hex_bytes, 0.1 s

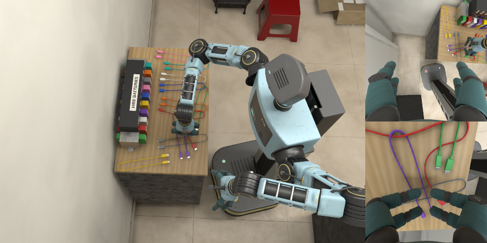R -4 1579 631, 1 100 0, 100 -1 -10, 13, tips 19 -15 109, 19 14 108, -19 14 109, -19 -14 108. L 118 1282 282, -33 93 14, -1 -15 99, 112, tips 19 66 131, 19 -66 131, -19 -66 131, -19 66 131. Base. Camera 2435, -1 92 40, 100 1 0

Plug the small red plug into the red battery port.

84975F7F68028199D0DED800800800800800800800800800800800800800800800800800800000800800800800800800800800800800800800800800800
